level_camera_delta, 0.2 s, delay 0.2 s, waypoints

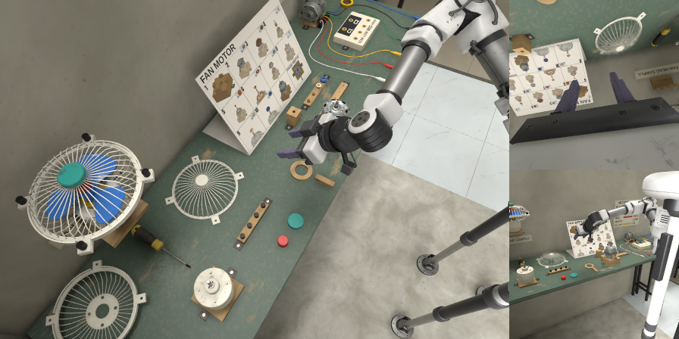R 40 681 461, -65 67 35, -48 -1 -88, 56. Base. Camera 913, -5 87 50, 100 6 0

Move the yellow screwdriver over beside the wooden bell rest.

R499500500499500500499 B514576501
